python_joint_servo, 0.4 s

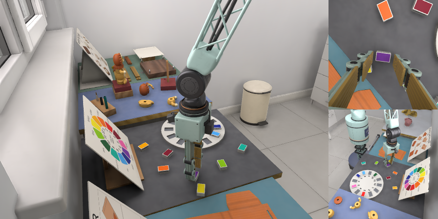R joints 40 46 110 -1 24 4, 593 -469 51, -1 0 -100, -68 -73 1, 55. Torso joints 158. Base. Camera 854 113 664, -24 -83 -50, -95 30 -6
arm.servo_j([0.691, 0.806, 1.913, -0.017, 0.426, 0.075])
arm.gripper.move(0.055)
torso.move(0.158)
base.move(0.000, 0.000, 0.000)

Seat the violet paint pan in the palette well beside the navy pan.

arm.servo_j([0.694, 0.817, 1.912, -0.003, 0.415, 0.058])
